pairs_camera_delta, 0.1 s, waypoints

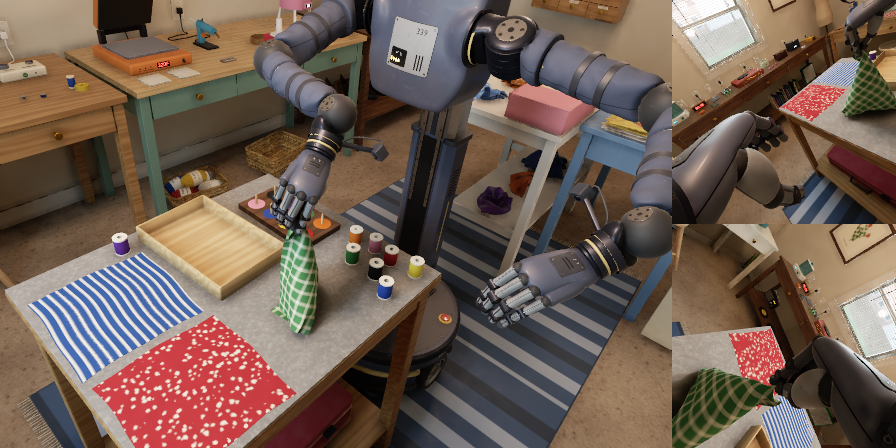R -75 4 879, -39 80 45, -14 43 -89, 0, tips 14 45 124, 26 49 125, 3 45 125, -12 47 122, -28 49 109. L 263 122 753, -40 64 65, 87 3 50, 63, tips 15 -8 124, 21 -85 126, 4 -85 125, -13 -85 122, -28 -88 109. Base. Camera 1525, 7 -80 -59

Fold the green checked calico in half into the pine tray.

R: position x=-5 y=-11 z=-9 rotation rx=-0.2 ry=+0.1 rz=+0.6 grip=+1 thumb thumb_x=+4 thumb_y=+21 thumb_z=-9 index index_x=-6 index_y=-13 index_z=-6 middle middle_x=+1 middle_y=-5 middle_z=-3 little little_x=+0 little_y=-1 little_z=+0 | L: position x=+0 y=+0 z=+0 rotation rx=+0.0 ry=-0.1 rz=-0.1 grip=-1 thumb thumb_x=+0 thumb_y=+0 thumb_z=+0 index index_x=+0 index_y=+0 index_z=+0 middle middle_x=+0 middle_y=+0 middle_z=+0 ring ring_x=+0 ring_y=+0 ring_z=+0 little little_x=+0 little_y=+1 little_z=+0 | base forward=+0 left=+0 turn_left=+0.0
